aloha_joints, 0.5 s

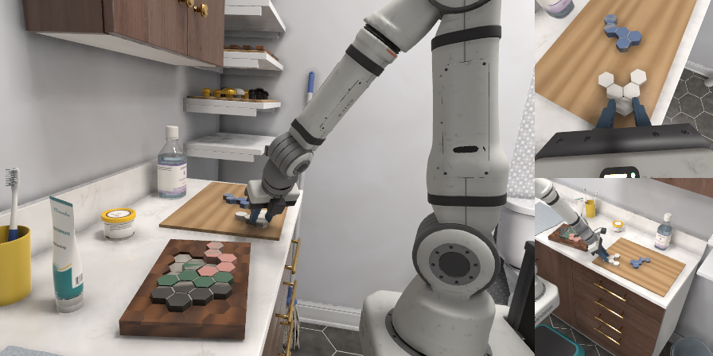R joints 21 3 142 103 -23 109, 406 -221 927, 29 -51 -81, -87 -50 0, 29. Torso joints 421. Camera 306 523 1213, 12 -96 -24, -99 -14 6
[0.363, 0.047, 2.484, 1.801, -0.395, 1.906, 0.27, 0.421]

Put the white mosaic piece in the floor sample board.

[0.392, -0.056, 2.508, 1.698, -0.245, 1.785, 0.18, 0.421]
